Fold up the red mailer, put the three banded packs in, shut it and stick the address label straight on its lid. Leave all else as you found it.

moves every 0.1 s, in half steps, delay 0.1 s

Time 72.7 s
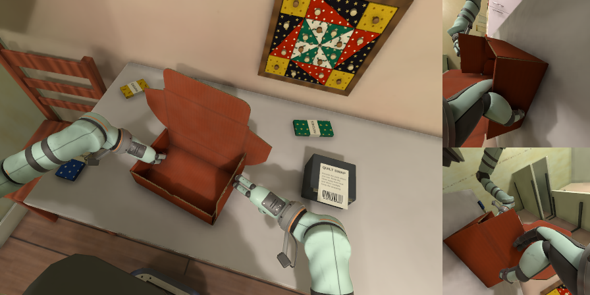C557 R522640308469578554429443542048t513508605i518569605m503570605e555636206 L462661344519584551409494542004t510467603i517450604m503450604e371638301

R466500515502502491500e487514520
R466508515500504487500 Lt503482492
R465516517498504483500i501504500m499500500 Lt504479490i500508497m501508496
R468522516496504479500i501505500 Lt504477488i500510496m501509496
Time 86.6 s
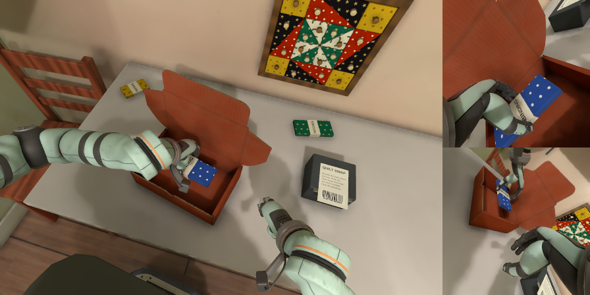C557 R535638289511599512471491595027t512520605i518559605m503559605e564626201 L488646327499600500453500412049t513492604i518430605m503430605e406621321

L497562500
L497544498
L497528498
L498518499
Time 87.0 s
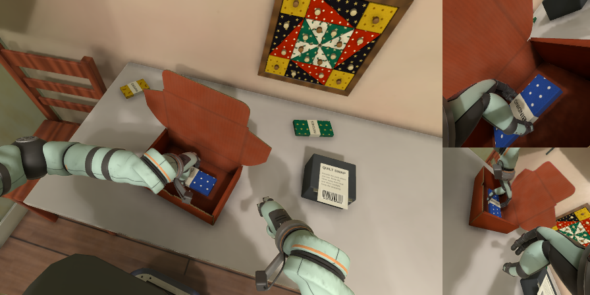C557 R534638289511599512471491595027t512520605i518559605m503559605e564626201 L488660327500600500453500412049t513492604i518430605m503430605e403626318

L498508499
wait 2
Lt500482498i499510499m501506499
Lt500486499i499508500m501505500
Lt500495500i500503500m500502500
L496496499t500501500i501500500m499500500
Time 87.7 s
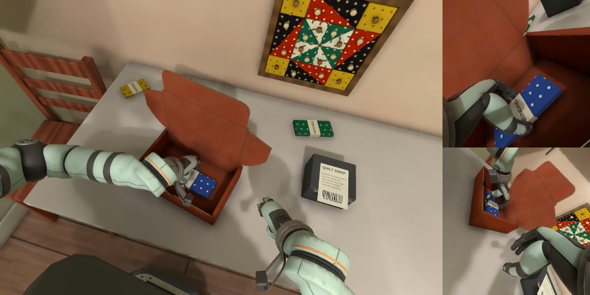C557 R535638289511599512471491595027t512520605i518559605m503559605e564626201 L488662327500600500453500412049t513492604i518430605m504430605e403627317

Lt500501500i500499500m499499500
Lt500502500i500498500m500498500
L498498499t500502500i500498500m500497500
Lt500505500i500494500m500494500
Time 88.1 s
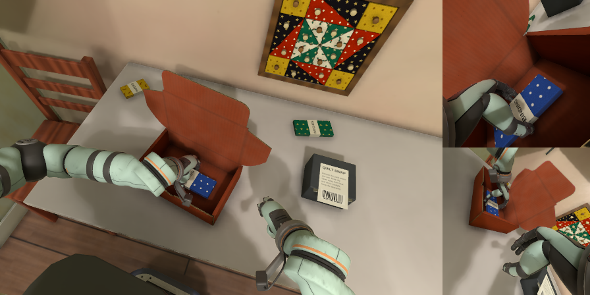C557 R535638289511599512471491595027t512520605i518559605m503559605e564626201 L488662327500600500453500412054t513495604i518428605m503428605e402627317

Lt500510500i500490500m500490500
Li500491500
hold
hold
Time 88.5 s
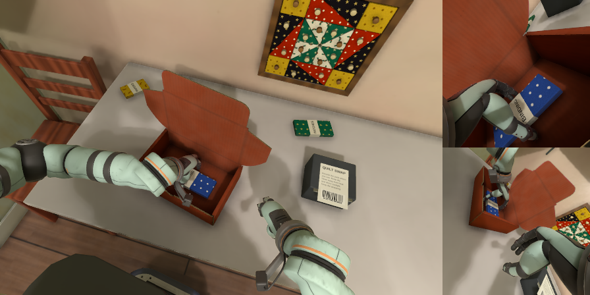C557 R535638289511599512471491595027t512520605i518559605m503559605e564626201 L488663327500600500453500412073t513504605i518418605m503418606e403627317

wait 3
L498490499
L498466499
L498438499e510480517
L496414499e514470521
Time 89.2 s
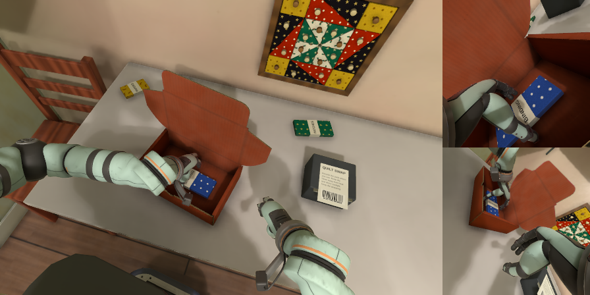C557 R535638289511599512471491595027t512520605i518559605m503559605e564626201 L488660327500600500453500412075t513505604i518417605m503418605e403626318

L493404500e517470520
L476418499500496500500e502476517
L452440501500490497500e478486513
L425466504501482496500
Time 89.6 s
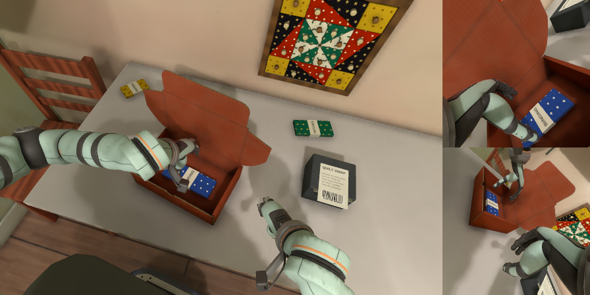C557 R535638289511599512471491595027t512520605i518559605m503559605e564626201 L486641327500600500454500411075t513505604i518417605m503418605e405620322

L402488504501478496500
L394498506499476494500
L393500510499476494500
L396500520500476497500
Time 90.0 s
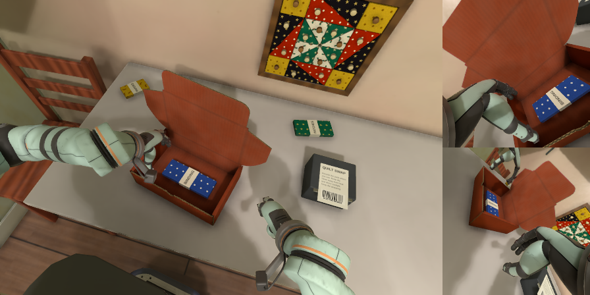C557 R534638289511599512471491595027t512520605i518559605m503559605e564626201 L467637328505600501467502405075t513505604i518417605m503417605e389621322

L398500526500476497500
L399500535499474494500
L403500543499474494500
L409500552501476496500e415482460
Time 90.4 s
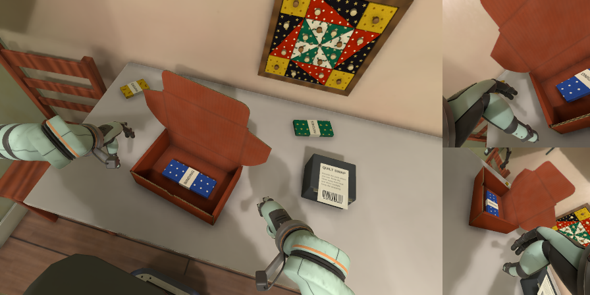C557 R534638289511599512471491595027t512520605i518559605m503559605e564626201 L445637334509600502485503401075t513505604i518417605m503417605e367618318

L416500560501478496500
L423498567501476496500
L431498573501476496500
L442498581502476494500
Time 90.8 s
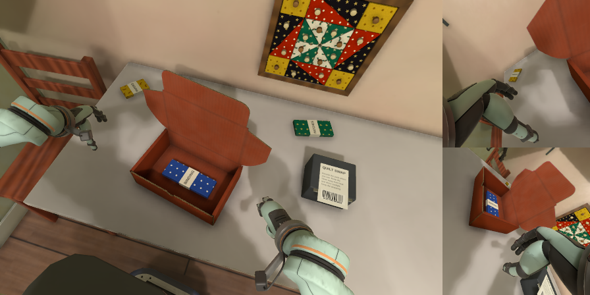C557 R534638289511599512471491595027t512520605i518559605m503559605e564626201 L426637348513599503503503400075t513505604i518417605m503417605e350613310

L452498589502476494500
L468498593502476497500
L483498597502476497500
L503498597502476494500
